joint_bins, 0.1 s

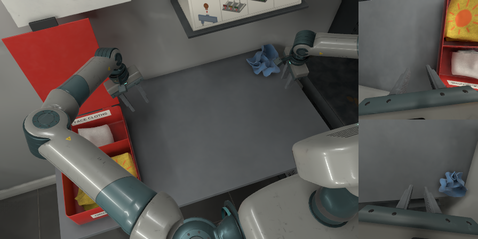R joints 86 51 -101 100 -106 74 -32, 650 -348 137, 17 -8 -98, 98 -10 17, 37. L joints 97 41 -110 79 -70 70 -135, 693 272 196, -3 -21 -98, -21 96 -20, 54. Torso joints 743. Base. Camera -29 267 1126, 54 -11 -83, -28 -96 -6

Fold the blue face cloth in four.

127 122 127 124 121 130 138 73 127 132 130 133 133 124 139 107 128 128 128 128
